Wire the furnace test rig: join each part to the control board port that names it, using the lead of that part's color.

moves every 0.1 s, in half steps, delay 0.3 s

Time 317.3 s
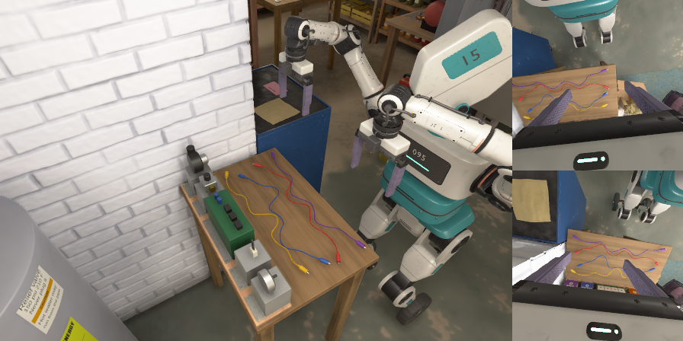C545 R526664495500600500552500414128e576626543 L577676413500600500551500414128e638625373

hold
B505500504
B518500512
B531501520
B537501524
L498502496 B530500520
B515500510
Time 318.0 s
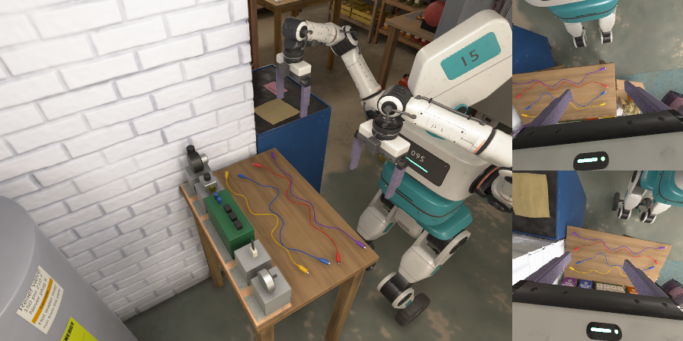C545 R522663490500600500554500416128e572626540 L575676409500600500553500415128e637624371

hold
hold
hold
hold
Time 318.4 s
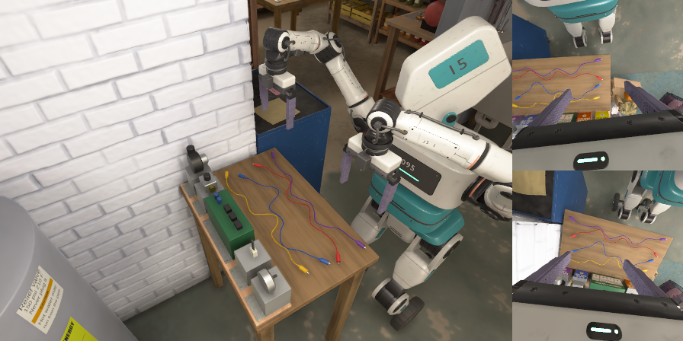C545 R510664477501600501558500418128e557626528 L567677398501600500557500418128e632625363

hold
hold
L508498488
L516494472
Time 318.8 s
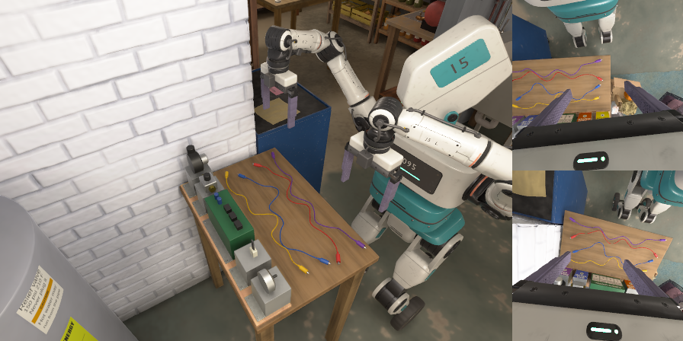C545 R512664478500600500557500418128e558626529 L568676399500600500557500418128e632625364

L530490448
L542486428
L550482414e558508452
L552482410e562508456
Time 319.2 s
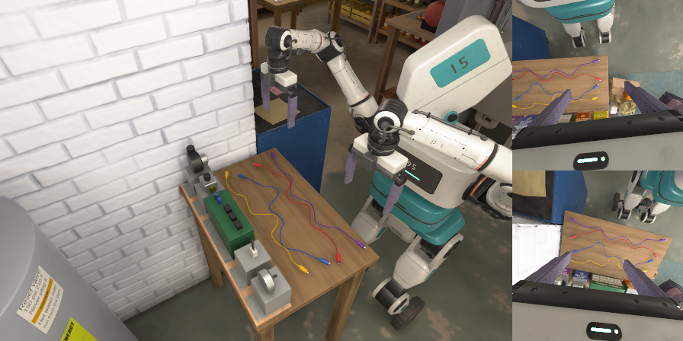C545 R512664478500600500557500418128e558626529 L571675395500600500557500418128e634625361

L554482408e560514458
L554482408e558518460
L552482412e552518466
L546484420e542518474
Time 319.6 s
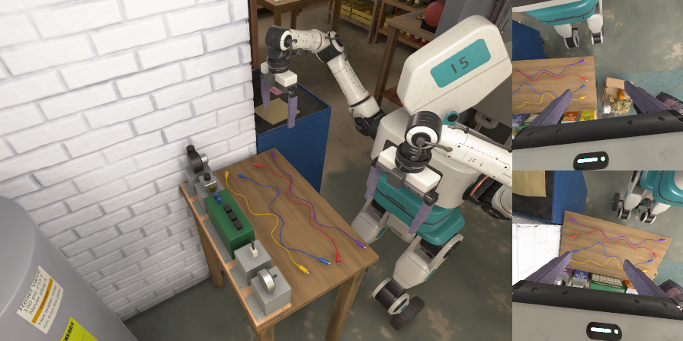C545 R512663478500600500557500418128e558626529 L581672376500600500557500418128e646627351

L534490442e530514482
L520494464
L508496484
hold
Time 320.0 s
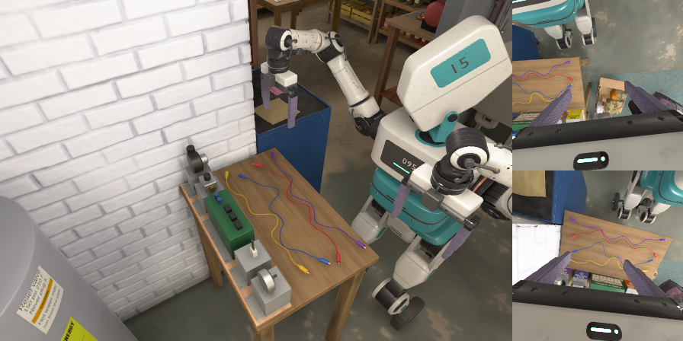C545 R512664478500600500557500418128e558626529 L591668360500600501557501418128e658631343

hold
hold
hold
hold
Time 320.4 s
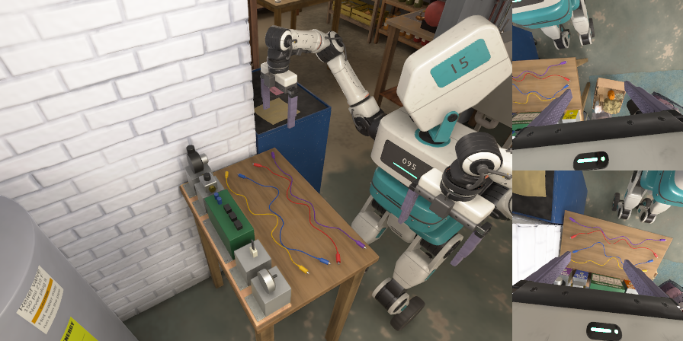C545 R512664478500600500557500418128e558626529 L594667355500600500557500418128e660632341

R498498500498502502500
R498496500496506502500
R496494502494510504500
R494492502492514506500
R492490502490516508500
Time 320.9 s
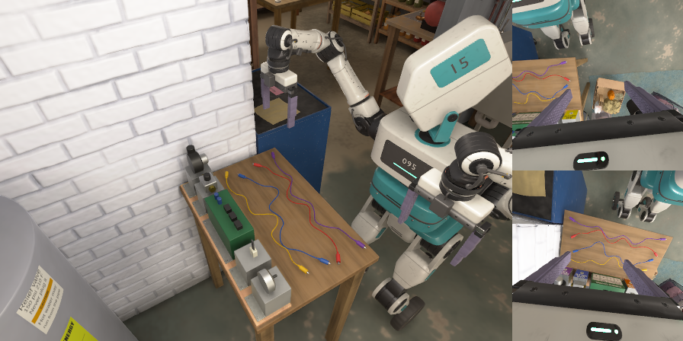C545 R511663478499600499556500417128e558626529 L594667355500600500557500418128e660632341

R490486502488520510500
R488482500484526512500
R488478500480528512500
R488476502478530512500
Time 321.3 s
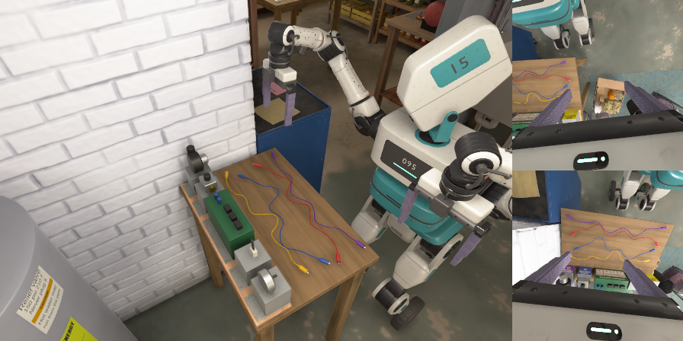C545 R510661478494600493547496412128e560627532 L594667355500600500557500418128e660632341

R486472502474534510500e514518536
R486466500470536510500e512524538
R486462500464538510500
R488458500460540510500
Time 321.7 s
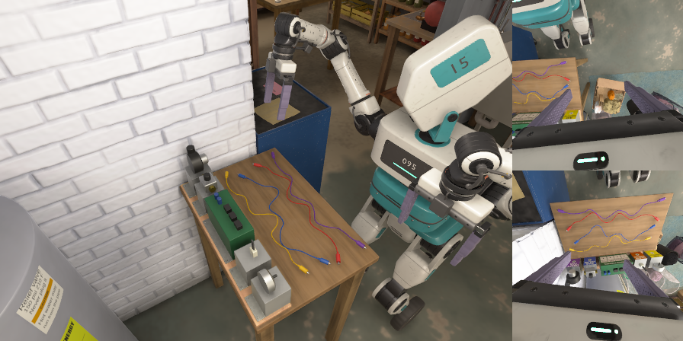C545 R508657478483597482530488405128e563629538 L594667355500600500557500418128e660632341

R490454498456540506500
R492448494450538502500
R496446488442536498500
R504444478432530488500e508554546
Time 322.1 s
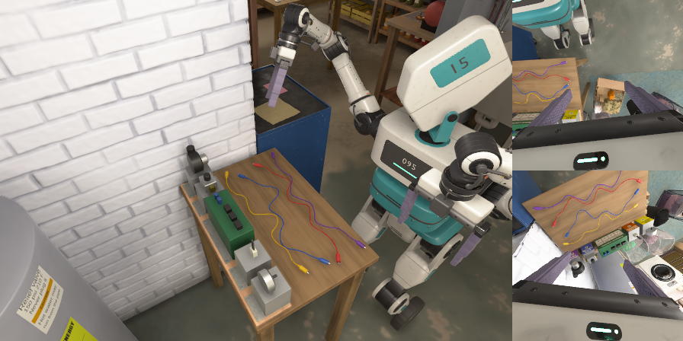C545 R505649478468588464504464407128e567634547 L594667355500600500557500418128e660632341

R516446462420520474500e500564544
R532450440410506458500e490576540
R544454424408490444500e480580530
R548454426414478436500e472574518
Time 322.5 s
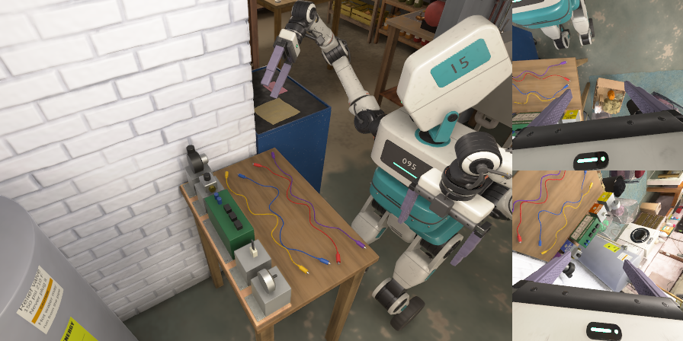C545 R504636474458563435477423440128e570643556 L594667355500600500557500418128e660632341

R540454438422474432500e466566508
R528452452428472430500e464562502
R512450464432472426500e462560496
R492452474438474420500e460560490
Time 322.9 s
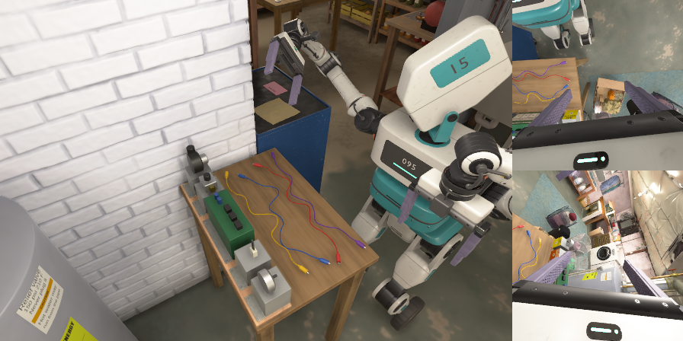C545 R513627461480527406447416488128e566659563 L594667355500600500557500418128e660632341

R472458480444476416500e462552486
R458468480448480414500e462548484
R448480478454484416500
R442490474462488420500
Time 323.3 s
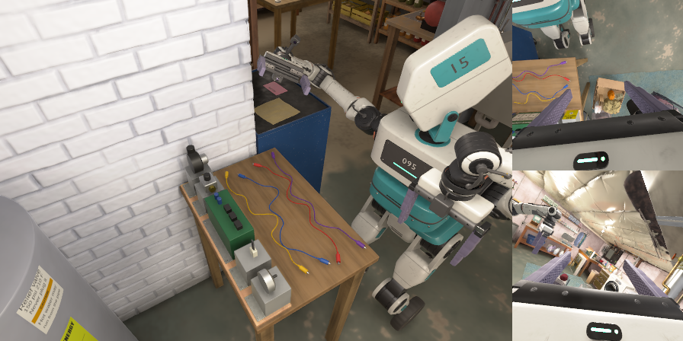C545 R515615452502474403406466508128e558672563 L594668355500600500557500418128e660632341

R442502470474494426500
R456508470486502438500e480516484
R474510474496508452500e486504488
R490514476506512466500e494494496 Le502498500
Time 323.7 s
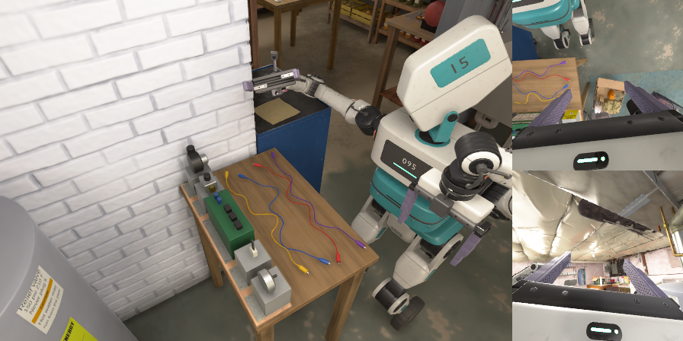C545 R505611447489449415402522499128e551682558 L594667355500600500557500418128e660632341

R500524478516514474500
R512546472524510472500
R522568460528500464500e494492494 Le500500502
R530596444530490452500e484492482
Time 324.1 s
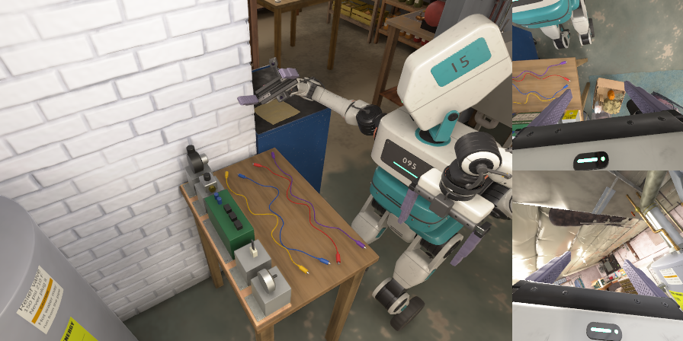C545 R498614441465455418419558503128e547683556 L594668355500600500557500418128e660631341

R548632420534480432500e470488470 Le498500502
R568664402536476412500e458482454
R586674404538478400500e450474438
R594670420542486402500e452468436
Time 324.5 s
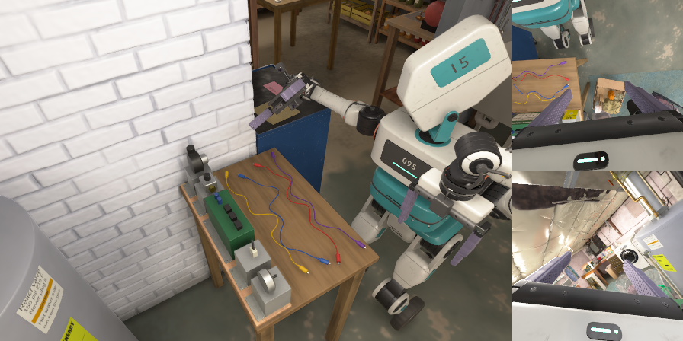C545 R502628433457480412436575515128e545682554 L594667355500600500557500418128e660632342

R594652446542494412500e460468436
R590636470544500424500e466474438
R584622486546506434500e472470444
R578608500546510444500e478468446
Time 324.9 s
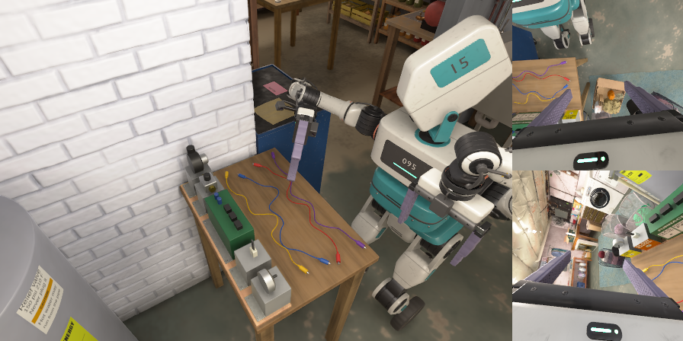C545 R522668411479537410503593537128e535676542 L594667355500600500557500418128e660632342

R572596514546514452500e482472448
R566584524546516460500e486472450
R558574530544516468500e490472454
R548562534542516474500e492476458
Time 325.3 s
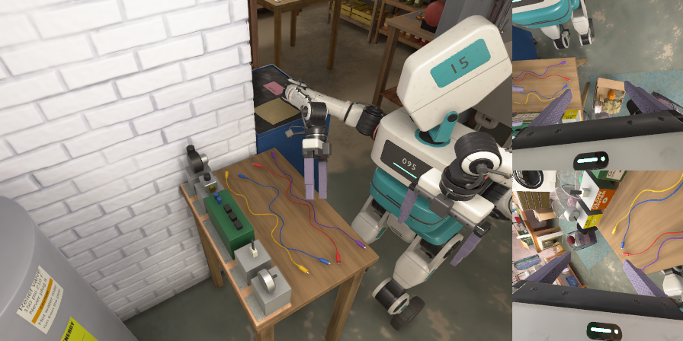C545 R540694409500570429545563563128e529670530 L594667355500600500557500418128e660632342

R540552536538516478500e496476462
R534544536534516484500
R528536534532514488500
R524528530528512492500
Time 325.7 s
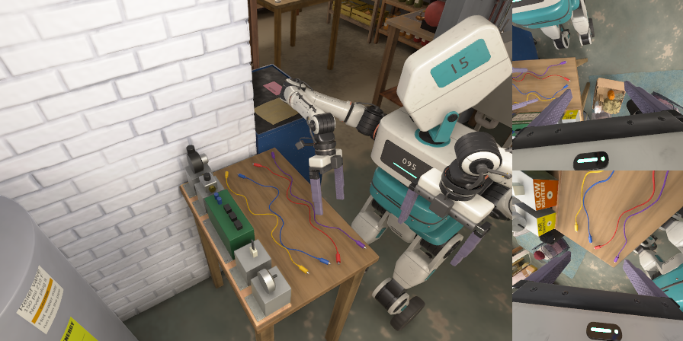C545 R551708415511587451564532570128e527664520 L594667355500600500557500418128e660632342

R518520526522510494500e502482480
R512516522516508496500
R508510514512506498500
R504506508508504498500
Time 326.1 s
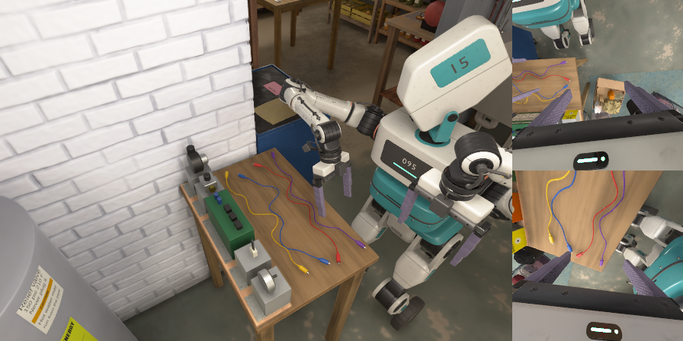C545 R558717423516595473574506567128e526661513 L594668355500600500557500418128e660632342

hold
hold
R492500488500498500460
R482502472500498500460
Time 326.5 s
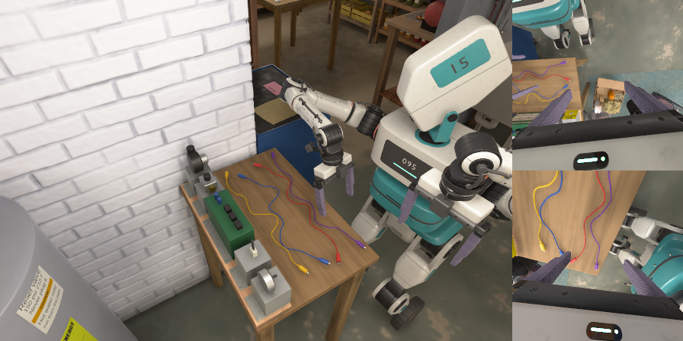C545 R560719426516597480577500564128e526659511 L594667355500600500557500418128e660632342

R464510448500496500460
R448522428498494500460
R440534416498494500460e492514428
R436544410500494502460e496516420
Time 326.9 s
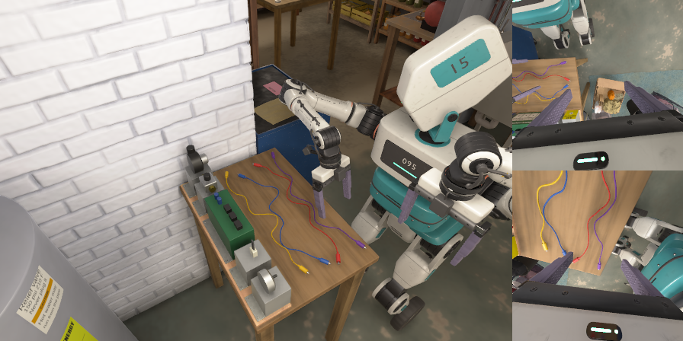C545 R557720422517597481576499565107e526659508 L594667355500600500557500418128e660632342

R432548406498492502460e498528416
R432548406498492502460e504532412
R436546410498494502500e510532412
R444542418498494502460e514534418
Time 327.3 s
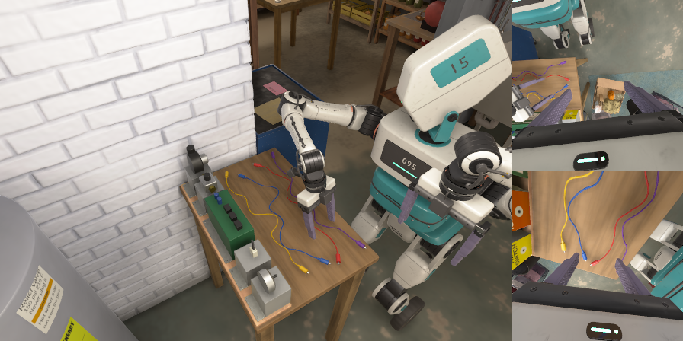C545 R546726406518597482573499568088e524662493 L594667355500600500557500418128e660632342

R458532440498496502471e514526438
R472520462e512514462
R486510482
R494502494498500502500
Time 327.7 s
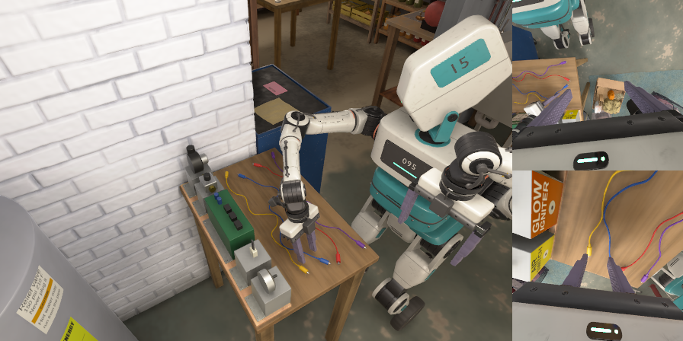C545 R531737385520597483569498573048e526670473 L594667355500600500557500418128e660632342

hold
hold
hold
hold
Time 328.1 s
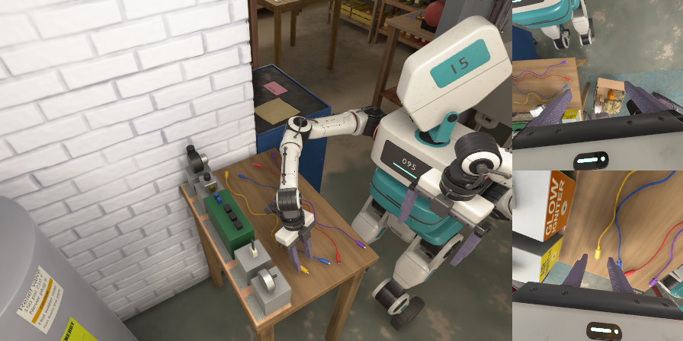C545 R528739382519597482569500573048e527672468 L594667355500600500557500418128e660632342

hold
R502514500
R502528498
R502536498
R502534498
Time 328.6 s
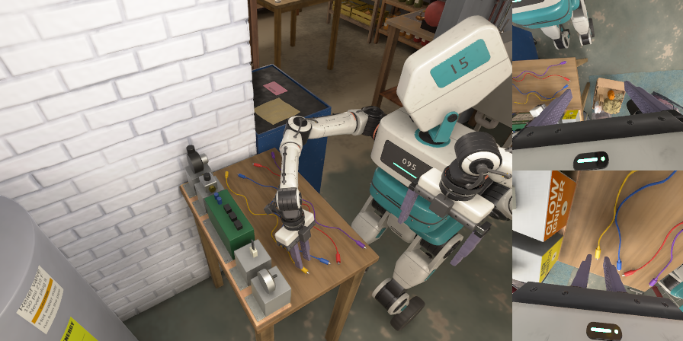C545 R528739382519597482569500573029e527672468 L594667355500600500557500418128e660632342

R502528500
R500522500
R498514500
R498508500
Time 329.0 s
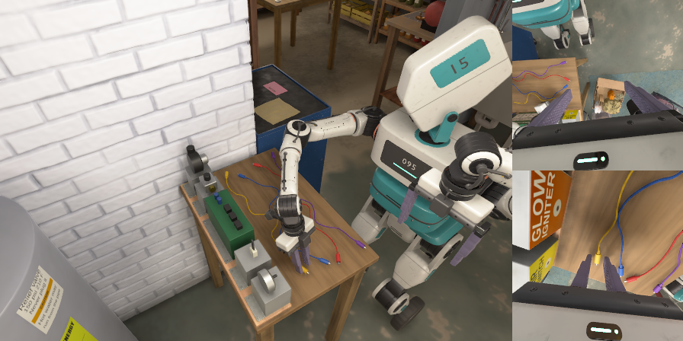C545 R529746381519597482569500573029e527676468 L594667355500600500557500418128e660632342

R500504500
hold
hold
R500500500500500500471
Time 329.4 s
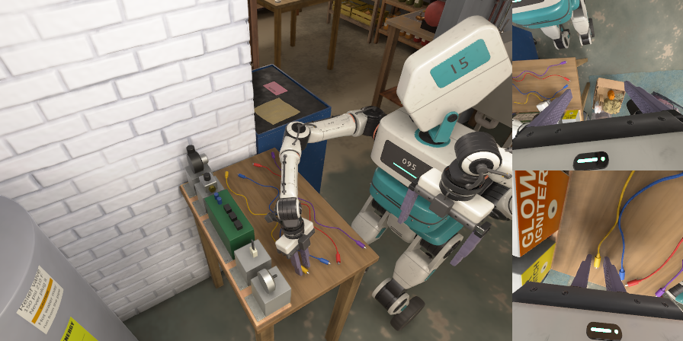C545 R529749382519597482569500573029e527677468 L594667355500600500557500418128e660632342

hold
hold
hold
hold
hold
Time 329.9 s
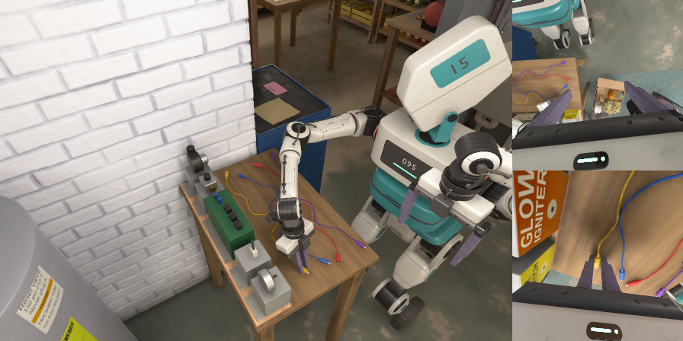C545 R529749382519597482569500573014e527678468 L594667355500600500557500418128e660632342

R500486500
R500470500
R500456498500506500500e502474502
R498452498500512500500e502470504
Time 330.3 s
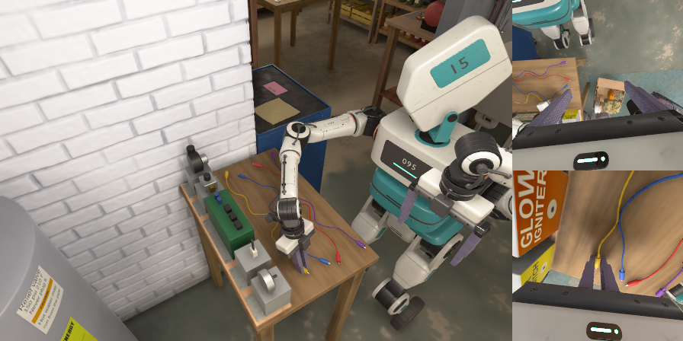C545 R529749382519597482569500573013e527678468 L594667355500600500557500418128e660632342

R496460496500522500500e502472506
R494472492500532500500
R494486490500544500500
R492496486500554500500
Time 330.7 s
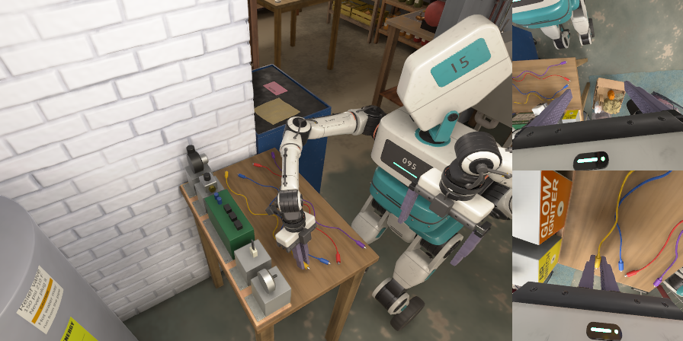C545 R528740381517597481573500568013e527673468 L594667355500600500557500418128e660631342

R490500484500560500500
R490500482500562500500e508478496
R492500482500564500500e512472490
R492498482500564500500
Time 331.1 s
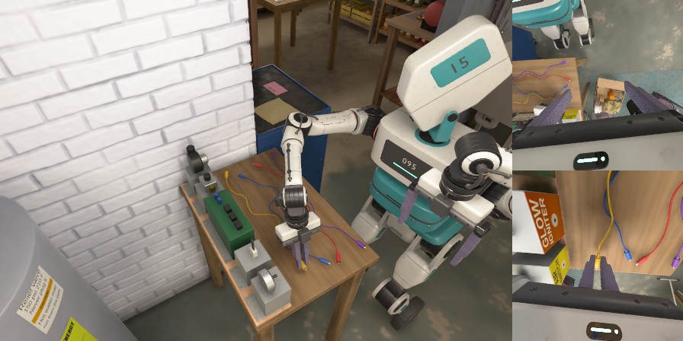C545 R527737378510597476593500538013e527669469 L594667355500600500557500418128e660632342

R490500484500564500500
R490502484500564500500
R490500482500566500500e522480470
R488498482500566500500e526480466
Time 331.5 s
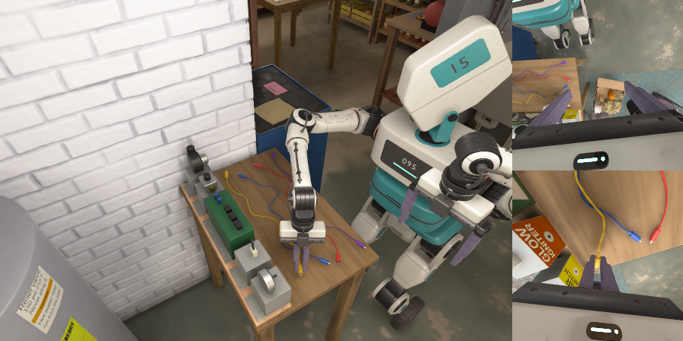C545 R525737375499597474600500497013e529664467 L594667355500600500557500418128e660632342

R488498484498564500500e524488466
R488500486498560500500e524494464
R486502488500554500500e526498462
R488502488500544500500
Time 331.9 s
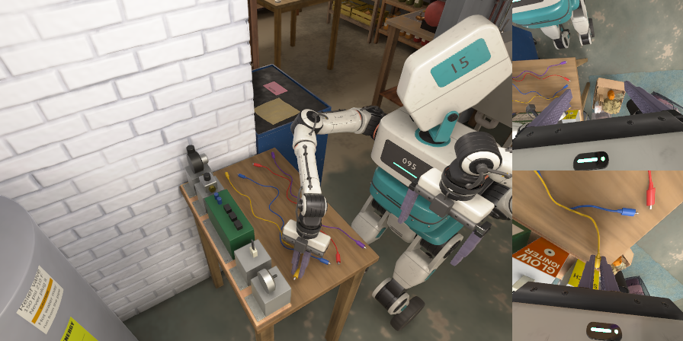C545 R522737371486597479583500445013e534661460 L594667355500600500557500418128e660631342

R490504490500532500500
R492506494500522500500
R494508496500512500500
R496506498500506502500
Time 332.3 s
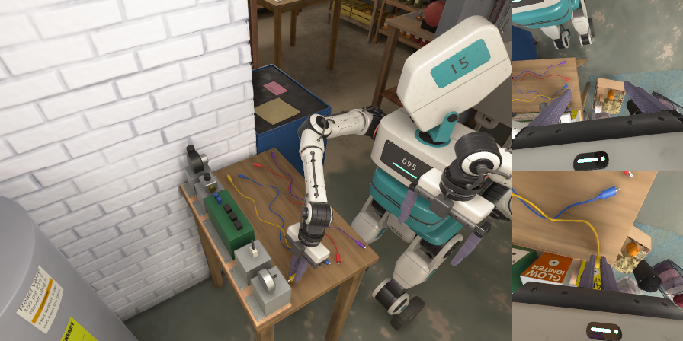C545 R520737368479597485557500418013e539660453 L594667355500600500557500418128e660632342

hold
hold
hold
hold
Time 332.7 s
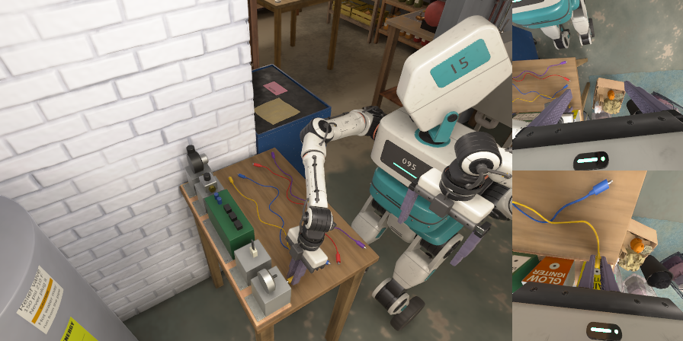C545 R518739368477596487549500413013e541662450 L594667355500600500557500418128e660632342

R498500496
R496500492500500498500
R494500492
R492500492
R488500492498498502500
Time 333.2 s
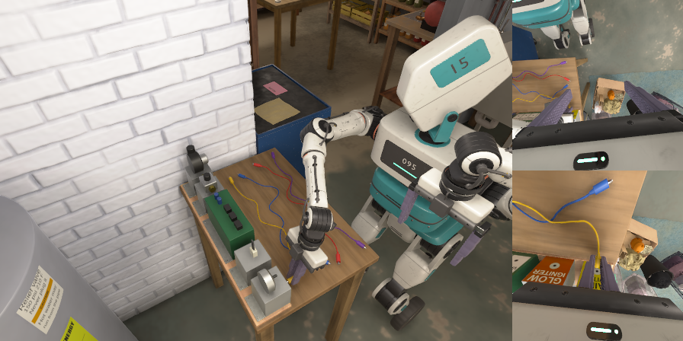C545 R518739367477596487550500413013e541662450 L594667355500600500557500418128e660632342

R484498492
R480496490498500502500
R476496488498502504500
R474494486496502506500
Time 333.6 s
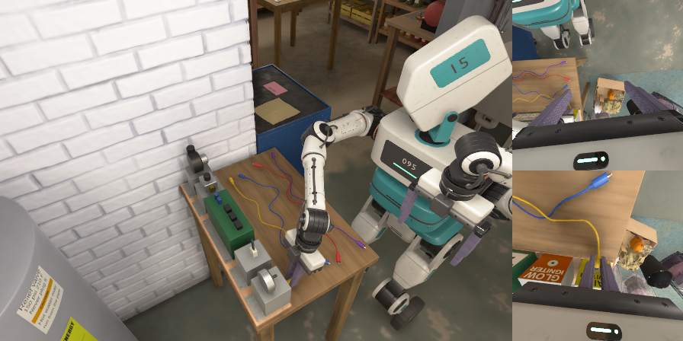C545 R516739366478597487550500414013e542664448 L594667355500600500557500418128e660632342

R470494484494500508500
hold
hold
hold
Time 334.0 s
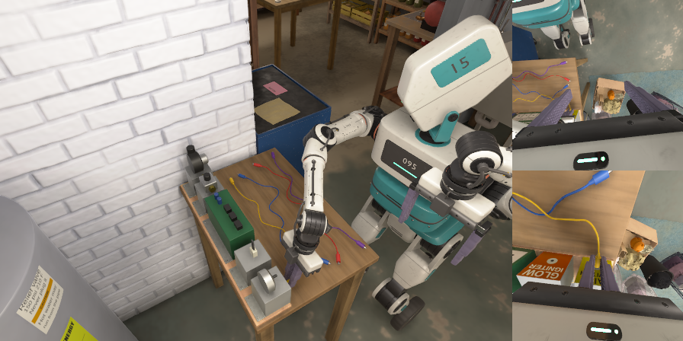C545 R515739364478597487550500413013e543666446 L594667355500600500557500418128e660632342

R490496496498500504500
R500500500498500502500
R504500502498500500500
hold
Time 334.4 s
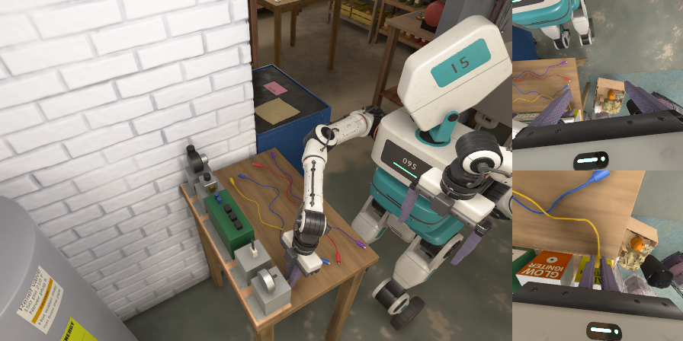C545 R515739364478597488550500413013e543666446 L594667355500600500557500418128e660632342

hold
R504500502502500500516
hold
hold
